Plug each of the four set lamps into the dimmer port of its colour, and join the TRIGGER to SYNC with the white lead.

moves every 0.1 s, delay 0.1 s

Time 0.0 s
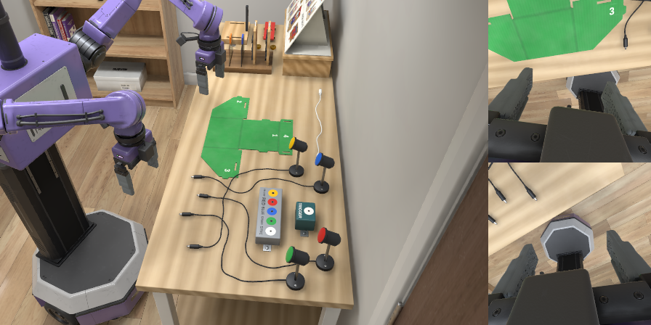C544 R431693436500600500458500409094e352628411 L470688534500600500458500409094e415631597

hold
B505500500
B518500500
B535500500
B547500500
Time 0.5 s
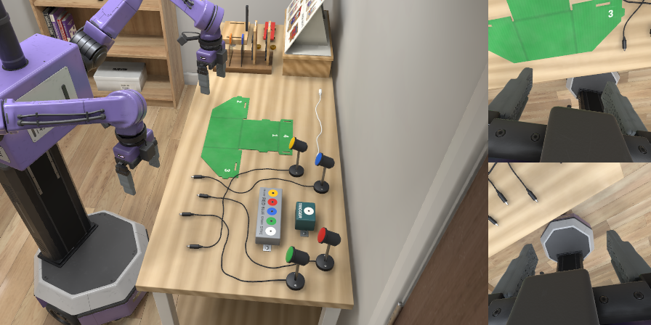C544 R434692435501600499458500409094e354628410 L473687533501600500458500409094e417631596

B550500500
B544500500
B530500500
B513500499
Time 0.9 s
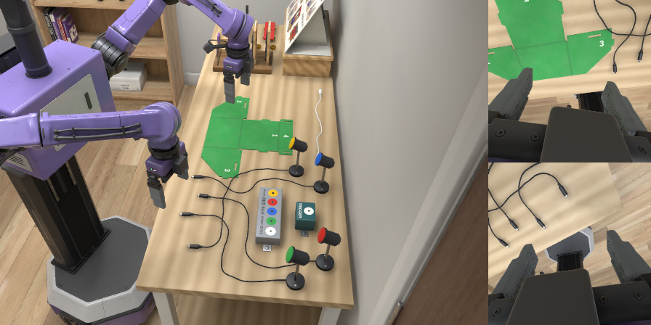C544 R453694426499600500458500409094e371628402 L492689523499600500458500409094e434631588

B502500492
L495497502 B498500480
B499500466
R501502497 L502501496 B500500453
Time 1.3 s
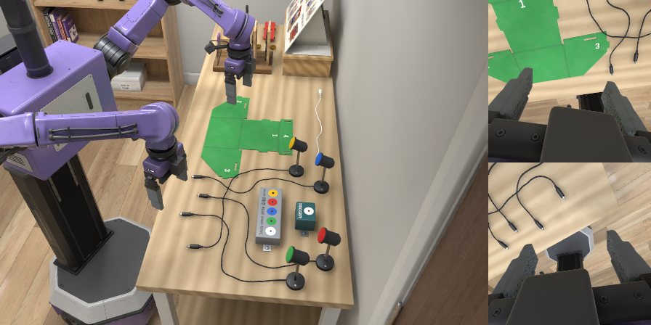C544 R450692423500600499455500411094e372628400 L492688519500600500455500411094e439631585

R501502496 B501500442
B500500433
L498499499 B500500426
R497499500 B500500420
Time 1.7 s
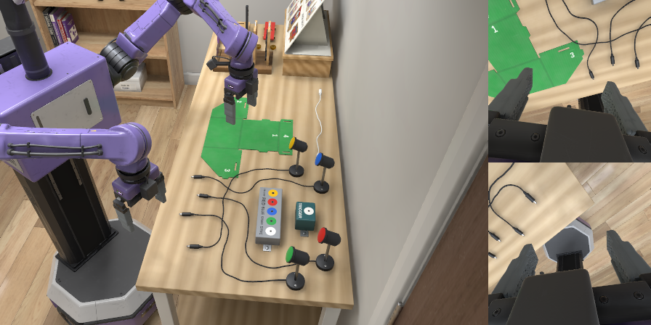C544 R436693406500600500441500419094e356628398 L493688494500600500441500419094e450631569

B500500417
B500500417
B500500419
B500500422
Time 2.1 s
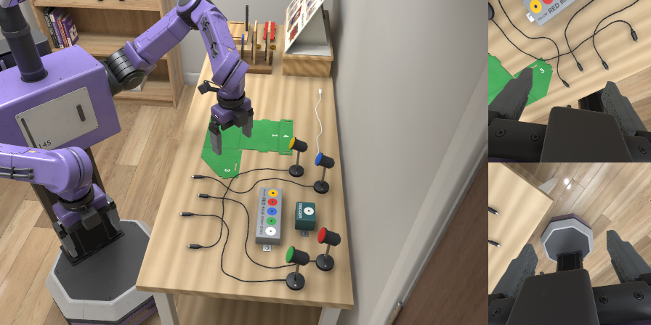C544 R411693388500600500424500435094e331628398 L487688461500600500424500435094e461631545

B500500428
R500499501 B500500436
B500500446
L501500501 B500500457
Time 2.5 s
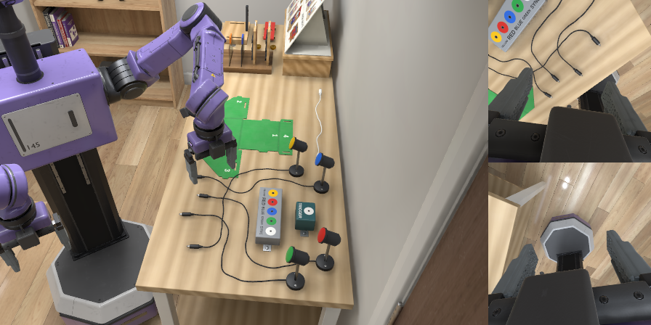C544 R386693378500600500413500451094e309628404 L475688434500600500413500451094e467631520

R501499501 B500500470
R502499501 B500500483
L502500502
R502500501
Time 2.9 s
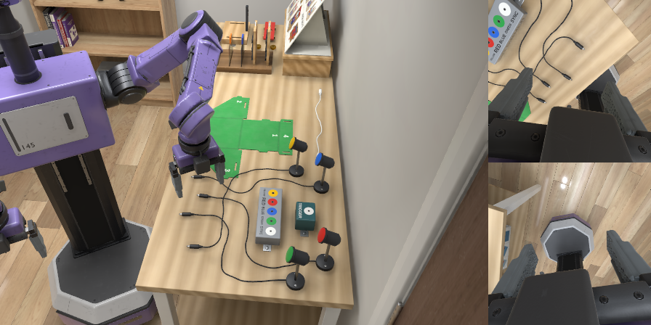C544 R377693376500600500409500458094e300628408 L469688425500600500409500458094e468631509

hold
hold
hold
hold
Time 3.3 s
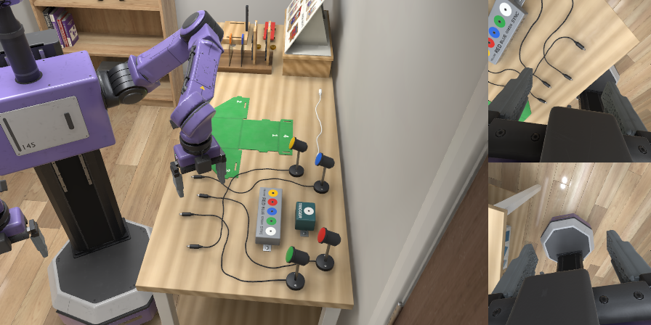C544 R377693376500600500409500458094e300628408 L470688425500600500409500458094e468631509

L502501505500497501460
L505502512500494502460
L510505523501488504460
L514506532501484506486
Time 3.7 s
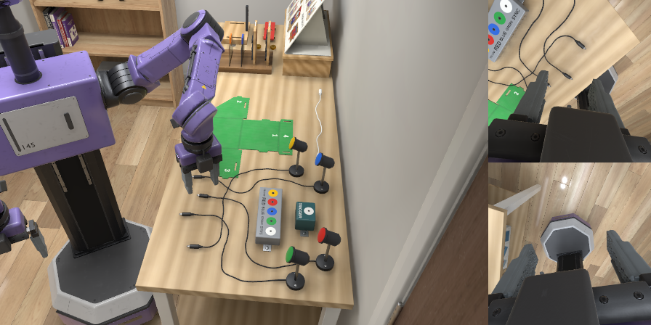C544 R377693376500600500409500458094e300628408 L471688427499600500411499455046e468632511

L517508539501479508500e512519536
L519508543501477509500e516531541
L519509545502476509500e519543542
L520509545502476509500e519552541
